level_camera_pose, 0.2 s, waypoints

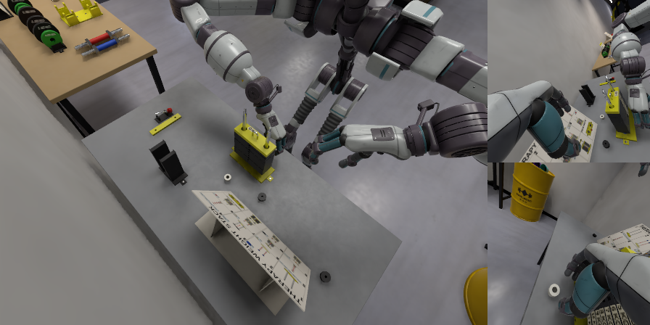R 152 807 562, -1 100 0, 50 0 -86, 50, tips 22 23 153, 34 94 155, 9 93 154. L 245 495 301, -30 95 4, 95 30 -11, 66, tips 22 -15 153, 30 -101 154, 5 -102 155. Base. Camera 881, 3 87 50, 100 -3 0
R538702391499600500550500414050t500500500i500500500m500500500 L561624325470595504595530489066t500500500i500500500m500500500 B500500500

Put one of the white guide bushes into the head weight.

R541707392499600500551500414050t500499500 Lt500501500m500501500
